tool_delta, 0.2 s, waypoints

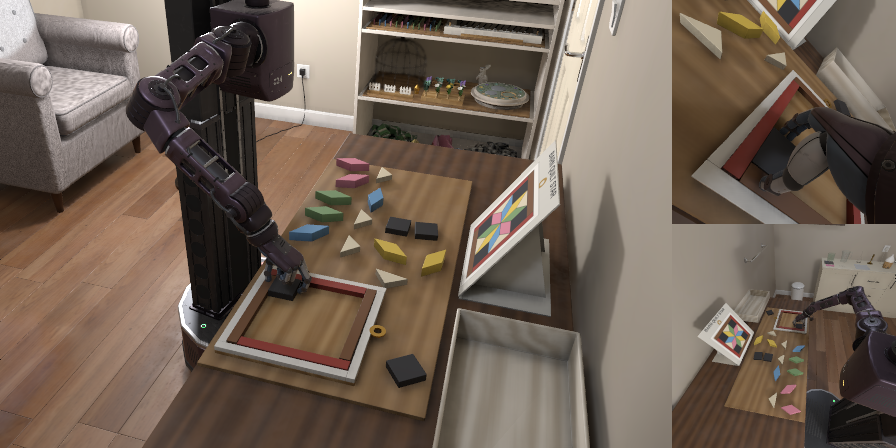R -80 785 997, -10 100 2, 96 10 -27, 60, tips 13 3 104, 20 75 105, 5 75 105, -8 35 51, -18 34 46. Base. Camera 824, 2 54 84, 100 -3 0

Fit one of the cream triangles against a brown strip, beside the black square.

R500500500499500500499t500501500i500500500m500500500r500499503l500499502 B500500500
